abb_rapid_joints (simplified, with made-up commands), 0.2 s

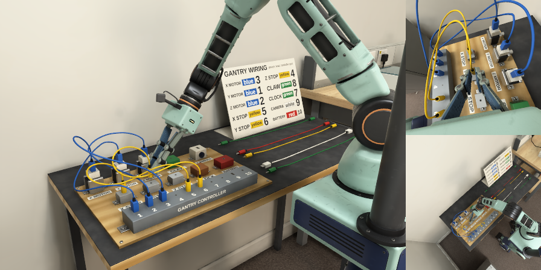R joints -33 35 -23 110 70 54 -129, 470 292 85, -2 62 -79, 100 2 -1, 13. Torso joints 308. Base. Camera -309 676 514, 76 -53 -37, -58 -82 -1
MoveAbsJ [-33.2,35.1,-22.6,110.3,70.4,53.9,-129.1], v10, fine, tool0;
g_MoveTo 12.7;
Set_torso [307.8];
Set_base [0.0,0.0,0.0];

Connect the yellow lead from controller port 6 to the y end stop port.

MoveAbsJ [-32.6,36.0,-22.0,110.3,71.4,53.8,-130.4], v40, fine, tool0;
g_MoveTo 6.4;
Set_base [0.0,0.1,0.0];
